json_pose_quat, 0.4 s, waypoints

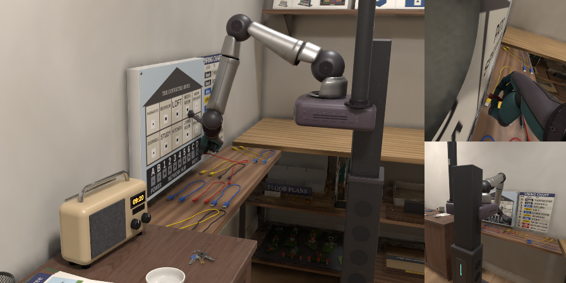R 552 -71 94, 40 -7 -92, -9 -99 4, 1, tips 18 35 106, 19 55 108, 6 45 63, -10 44 55, -22 42 50. Base. Camera -117 1757 624, 32 -92 -24, -94 -33 1
{"arm": {"position": [0.552, -0.071, 0.094], "rotation": [0.028, 0.978, -0.042, 0.204], "gripper": 0.001, "thumb": [0.018, 0.035, 0.106], "index": [0.019, 0.055, 0.108], "middle": [0.006, 0.045, 0.063], "ring": [-0.010, 0.044, 0.055], "little": [-0.022, 0.042, 0.050]}, "base": [0.000, 0.000, 0.000]}

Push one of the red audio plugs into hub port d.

{"arm": {"position": [0.553, -0.073, 0.095], "rotation": [0.023, 0.977, -0.046, 0.207], "gripper": 0.000, "thumb": [0.023, 0.055, 0.094], "index": [0.023, 0.037, 0.094], "middle": [0.006, 0.045, 0.062], "little": [-0.022, 0.043, 0.050]}}
